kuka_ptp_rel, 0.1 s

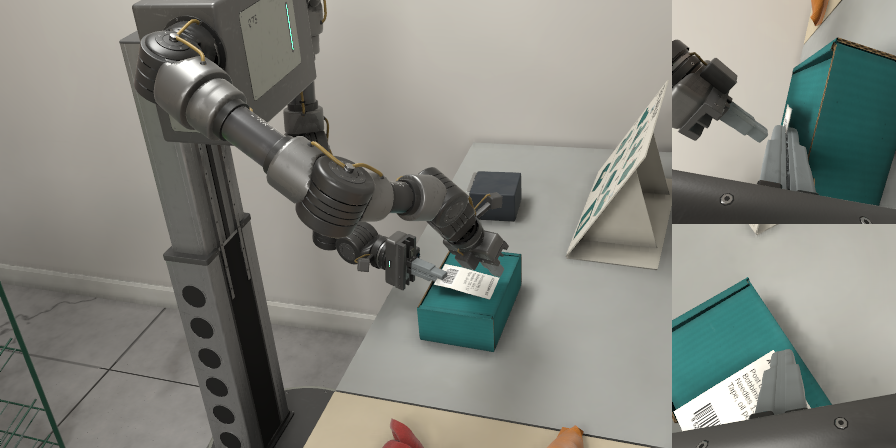R joints 65 20 -101 83 -32 -20 70, 565 -29 116, 30 45 -84, 91 -39 11, 0. L joints -4 -4 -53 74 37 10 -84, 454 -49 97, 95 -28 -10, -10 0 -100, 0. Torso joints 920. Base. Camera 890 -1364 1031, -39 78 -49, 92 38 -12

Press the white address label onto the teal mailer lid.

R: PTP_REL {A1 -0.45, A2 -0.40, A3 -0.07, A4 -0.93, A5 0.40, A6 0.22, A7 -0.52}
R: GRIP(0.3)
L: PTP_REL {A1 -0.02, A2 0.09, A3 0.03, A4 0.10, A5 -0.04, A6 -0.02, A7 0.06}
L: GRIP(0.0)
